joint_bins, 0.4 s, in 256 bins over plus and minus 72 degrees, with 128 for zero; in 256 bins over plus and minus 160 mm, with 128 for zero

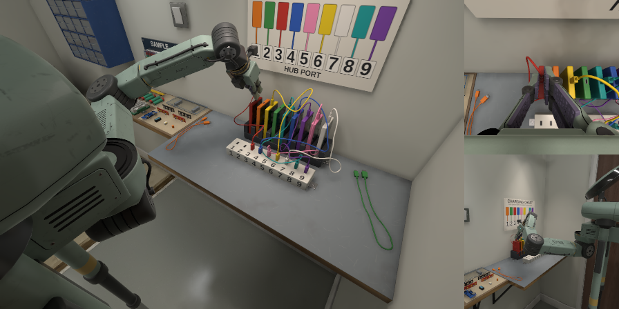R joints -64 97 66 115 -76 -86 128, 782 47 195, 62 1 -78, 1 -100 0, 7. Torso joints 585. Base. Camera 168 -330 534, 58 47 -66, 60 -80 -4

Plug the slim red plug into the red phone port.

128 127 129 129 130 129 127 11 128 128 128 128
